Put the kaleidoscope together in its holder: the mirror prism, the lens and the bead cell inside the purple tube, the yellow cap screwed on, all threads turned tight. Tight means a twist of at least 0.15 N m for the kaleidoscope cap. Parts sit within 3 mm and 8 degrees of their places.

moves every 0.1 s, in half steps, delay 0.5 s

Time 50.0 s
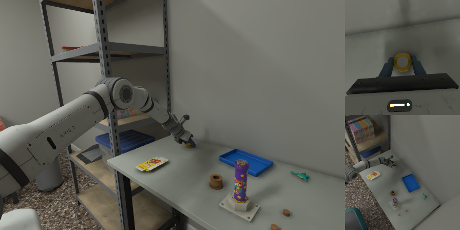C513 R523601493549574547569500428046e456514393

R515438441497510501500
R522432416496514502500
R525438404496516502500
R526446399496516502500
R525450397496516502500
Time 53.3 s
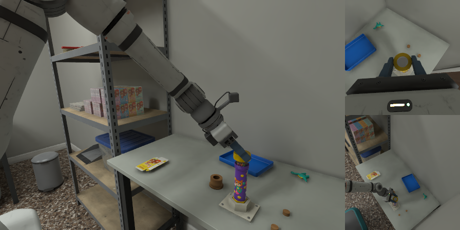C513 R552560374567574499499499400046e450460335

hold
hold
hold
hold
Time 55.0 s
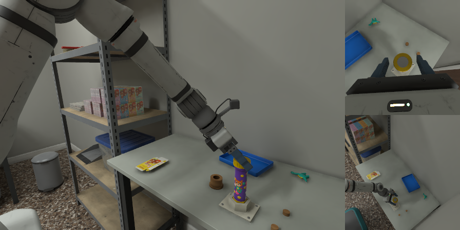C513 R552565373564577493496494400072e453462337

R496500502526492555500
R496498502527492542500
R494498501518494524500
R497500501508498510500
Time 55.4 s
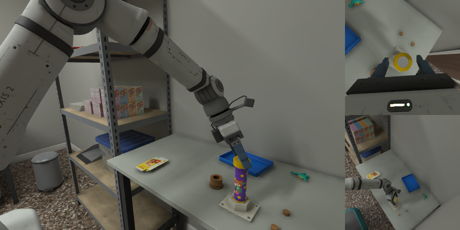C513 R551566373536591481492483402072e459467341

hold
hold
hold
hold
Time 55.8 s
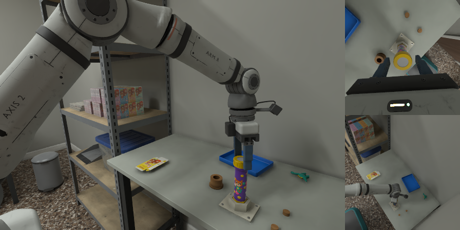C513 R550566374502600499500499400066e470473338

R498502499500500500490
R498504499500500500474
hold
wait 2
R501500498500508500500
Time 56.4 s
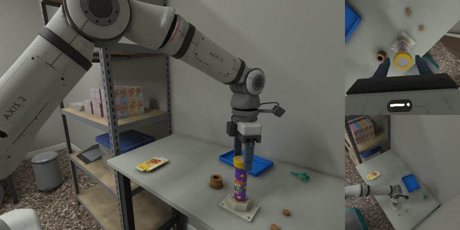C513 R550566374500600500500500400066e471474337

R501500498500544500500
R498500499500586500500
R498500499498608499500
R500500500497610501500
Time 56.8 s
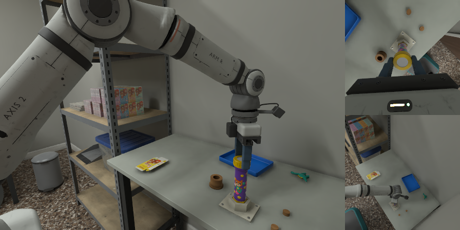C513 R550566374500600500500500400046e471474337

R500500500499612502500
R501500498500612500500
R498500499500612500500
R498500499500612500500
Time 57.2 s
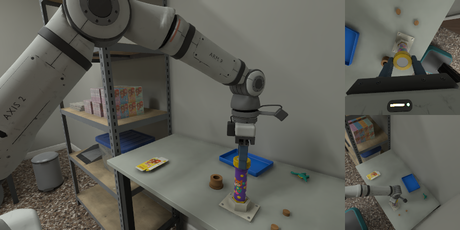C513 R550567373500600501461501408046e471474337

R500500500499612502500
R500500500499612502500
R500500500500612500500
R498500499500612500500
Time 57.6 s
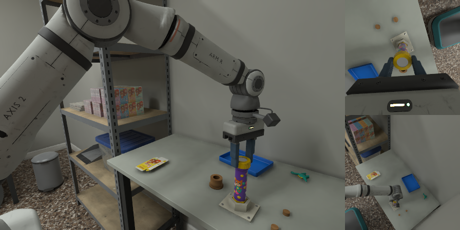C513 R550567373500600501407501464046e471474337

R498500499500612500500
R500500500500612500500
R500500500500612500500
R500500500500614500500
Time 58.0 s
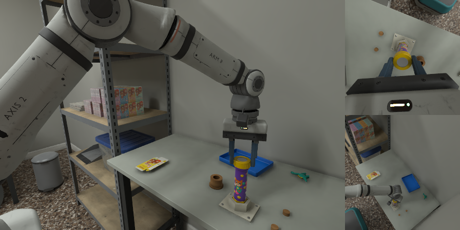C513 R550567373500600500409500542046e471474337

R500500500500614500500
R500500500500612500500
R500500500501612498500
R500500500501612498500
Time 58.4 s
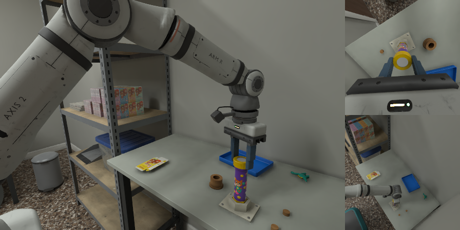C513 R550567373500600500468500595046e471474337

R500500500500612500500
R501500498500612500500
R501500498501612498500
R498500499501612498500
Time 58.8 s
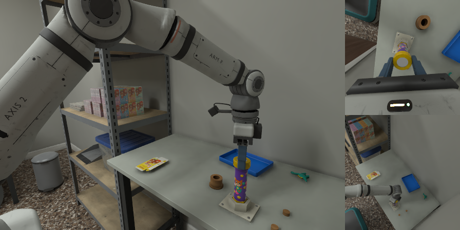C513 R550567374500600500546500589046e471474338

R500500500500612500500
R500500500500610500500
R500500500500600500500
R500500500498588499500
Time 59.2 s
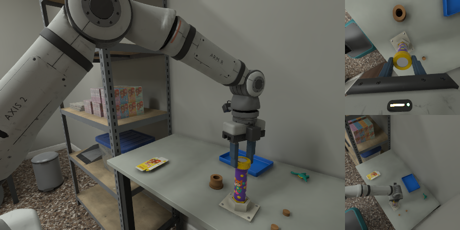C513 R550567373500600500596500528046e471474338

R500500500498566499500
R500500500500546500510
R501500498500524500509
hold
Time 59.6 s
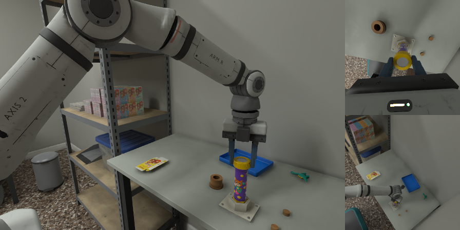C513 R550567373500600500587501451046e471474337

hold
R497498501500492500500
R498498499500454500500
R500498500501412498500
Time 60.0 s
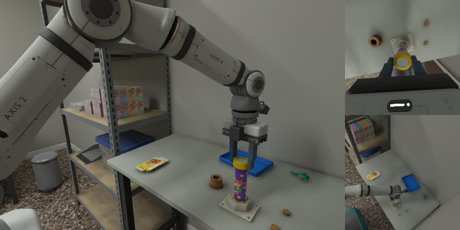C513 R550567373500600501559501419047e471474337

R500500500501390498500
R500500500500384500500
R500500500500384500500
R500500500500384500500
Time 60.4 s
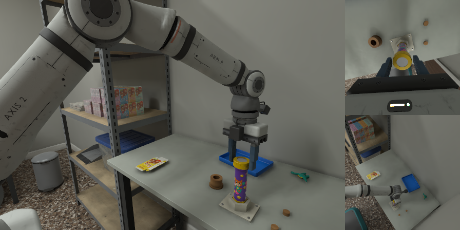C513 R550567373500600500562500421055e471474337

R500500500500384500500
R500498500500384500500
R500500500500384500500
R500500500500384500500
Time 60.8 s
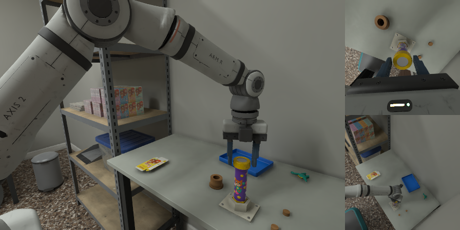C513 R550567373500600500599500488055e471474337

R500500500500384500500
R500500500500384500500
R498498499500384500500
R498498499500384500500
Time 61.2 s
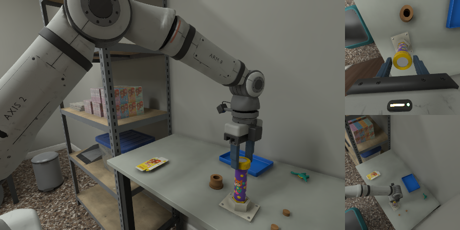C513 R550567373500600500576500565055e471474337

R500500500500384500500
R500500500500384500500
R500500500500384500500
R500498500500384500500
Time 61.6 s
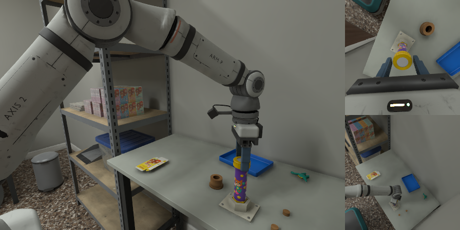C513 R550567373500600500502500600055e471474337

R500500500500382500500
R500500500500382500500
R500500500500384500500
R500498500500384500500
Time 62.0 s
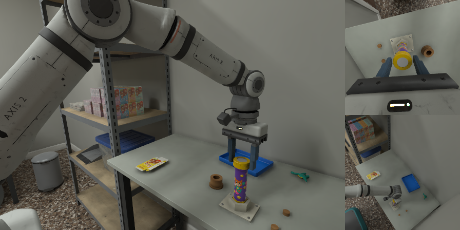C513 R550567373500600500428500569055e471474337

R500500500500384500500
R498500499501384498500
R498500499501384498500
R500498500500386500500
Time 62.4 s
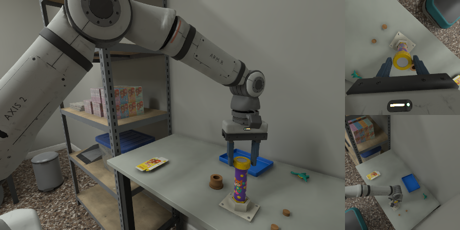C513 R550567373500600500400500492055e471474337

R502500501500398500500
R500500500500412500500
R499500497500434500500
R499498497500454500500
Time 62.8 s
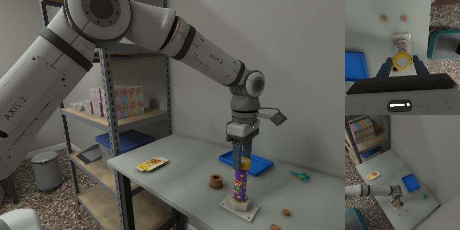C513 R550567373500600500439500421055e471474337

R500500500500476500500
hold
hold
R500500500500500500485
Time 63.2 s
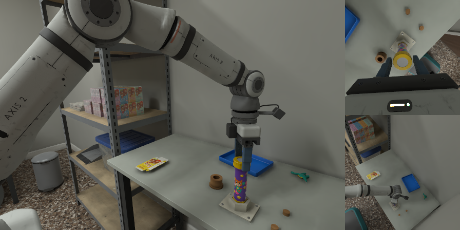C513 R550567373500600500504500400055e471474337

hold
hold
hold
hold
hold
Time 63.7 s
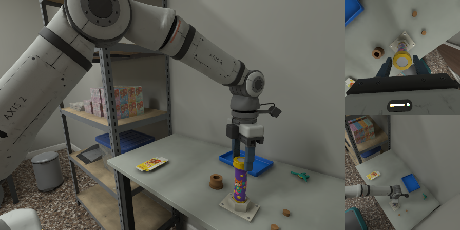C513 R550567373500600500519500402055e471474337

R500498500500546500500
R500500500500592500500
R500500500500614500500
R500500500500616500500
R500500500500616500500
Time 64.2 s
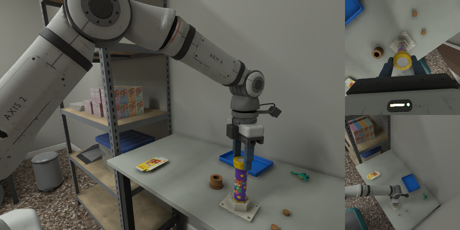C513 R550567373500600500519500402046e471474337

R500500500500616500500
R500500500500616500500
R500500500500618500500
R500500500498618499500
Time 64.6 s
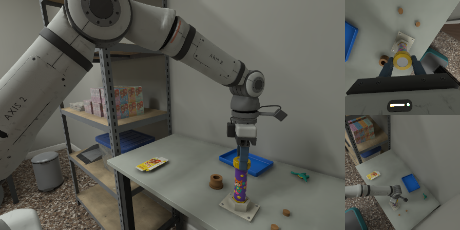C513 R550567373500600500468500405046e471474337

R501500498498616499500
R501500498500616500500
R499500497500616500500
R498500499498616499500
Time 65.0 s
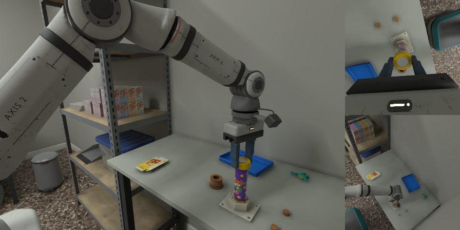C513 R550567374500600500408500460046e471474337

R500500500498616499500
R500500500500616500500
R501500498500616500500
R501500498500616500500
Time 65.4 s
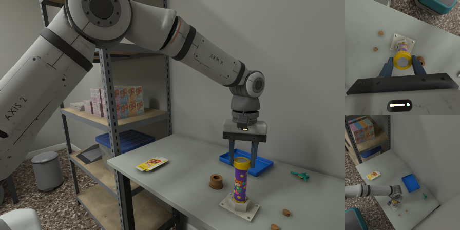C513 R550567373500600501409499542046e471474337

R500500500500616500500
R500500500500616500500
R500500500498616499500
R500500500499616502500
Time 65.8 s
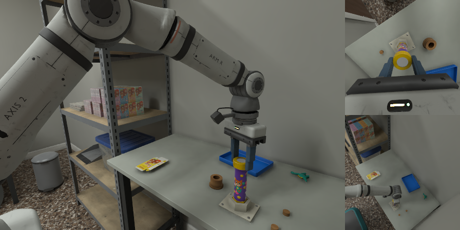C513 R550568374500600501470499595046e471474337

R498500499500616500500
R498500499500618500500
R498500499500618500500
R500500500499616502500
